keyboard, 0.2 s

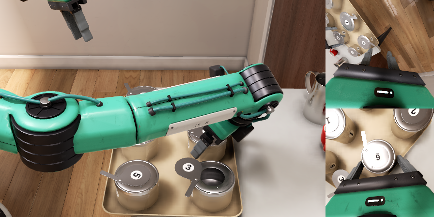R 112 615 651, -29 91 31, 72 -1 70, 104. L -196 461 857, 31 94 -12, -60 30 75, 44. Camera 663, 0 63 78, 100 0 0

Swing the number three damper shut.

R> r37 s4
